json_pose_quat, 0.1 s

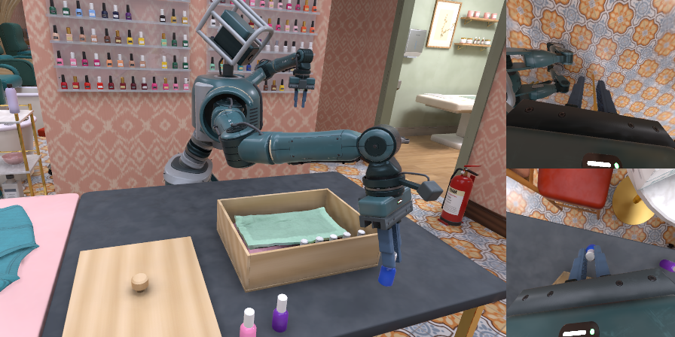R 393 -746 106, 21 -23 -95, -71 -71 1, 15. L 335 264 195, 0 0 -100, 100 0 0, 23. Base. Camera 130 -1252 457, 1 93 -36, 100 1 6
{"right": {"position": [0.393, -0.746, 0.106], "rotation": [0.064, 0.913, -0.377, 0.143], "gripper": 0.015}, "left": {"position": [0.335, 0.264, 0.195], "rotation": [0.001, 0.708, 0.707, 0.001], "gripper": 0.023}, "base": [0.000, 0.000, 0.000]}

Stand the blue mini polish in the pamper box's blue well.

{"right": {"position": [0.383, -0.742, 0.135], "rotation": [0.066, 0.907, -0.390, 0.142], "gripper": 0.010}}
